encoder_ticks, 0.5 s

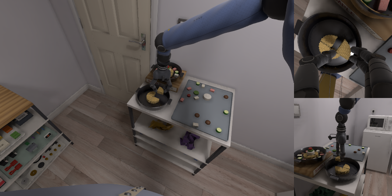R joints 108 -3 -129 85 -52 21 -116, 785 150 93, 0 0 -100, 42 -91 0, 41, tips 0 -32 176, 15 31 178, -15 31 178. Torso joints 727. Camera 132 24 741, 63 22 -75, 32 -95 0
3276,2017,581,3017,1461,2284,730,41,0,-32,176,15,31,178,-15,31,178,727

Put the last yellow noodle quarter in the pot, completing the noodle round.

3218,2026,601,2997,1437,2236,712,26,0,-27,175,15,27,177,-15,27,177,727
